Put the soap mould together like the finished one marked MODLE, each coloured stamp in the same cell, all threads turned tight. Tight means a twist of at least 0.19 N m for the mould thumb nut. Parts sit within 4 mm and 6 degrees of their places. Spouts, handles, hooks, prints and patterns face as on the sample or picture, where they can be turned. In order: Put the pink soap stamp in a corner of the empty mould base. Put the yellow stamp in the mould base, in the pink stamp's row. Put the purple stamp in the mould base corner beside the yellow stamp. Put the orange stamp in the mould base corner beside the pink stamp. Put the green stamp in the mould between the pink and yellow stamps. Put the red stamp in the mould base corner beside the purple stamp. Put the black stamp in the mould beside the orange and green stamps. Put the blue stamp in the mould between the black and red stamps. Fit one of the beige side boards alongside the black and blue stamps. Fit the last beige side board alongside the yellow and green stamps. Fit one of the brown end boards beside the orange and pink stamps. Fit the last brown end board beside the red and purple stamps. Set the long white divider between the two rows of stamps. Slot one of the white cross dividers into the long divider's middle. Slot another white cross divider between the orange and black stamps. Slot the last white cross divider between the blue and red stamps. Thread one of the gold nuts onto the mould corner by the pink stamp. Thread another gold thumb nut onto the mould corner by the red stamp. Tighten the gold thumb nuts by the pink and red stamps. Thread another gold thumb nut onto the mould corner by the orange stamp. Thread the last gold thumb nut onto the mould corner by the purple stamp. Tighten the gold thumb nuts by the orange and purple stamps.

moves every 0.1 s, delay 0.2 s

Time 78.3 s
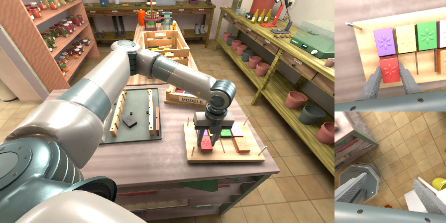C545 R631599257500600500583500444128e655544177 L539634340500600500600500501046e463556376 E534545

hold
hold
L498499500
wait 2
L498501499
L498502498
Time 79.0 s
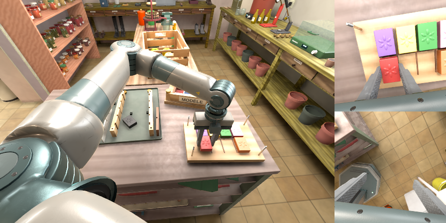C545 R631599257500600500583500444128e655544177 L539634340500600500600500501046e463556376 E534545

L498504498
L498504499
L498504499
L498503500500500500510
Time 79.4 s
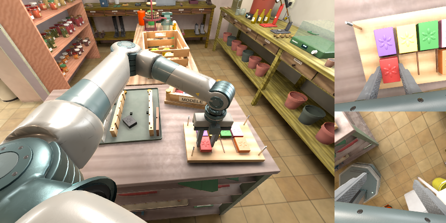C545 R631599257500600500583500444128e655544177 L539636339500600500600500501046e463557376 E534545

L498502500500500500509
hold
L499500499
hold
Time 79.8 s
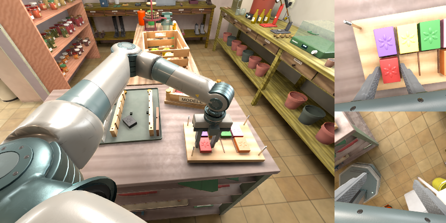C545 R631599257500600500583500444128e655544177 L539637340500600500600500501055e463557376 E534545

hold
hold
L499493500
L498484500
L497469501500501500500
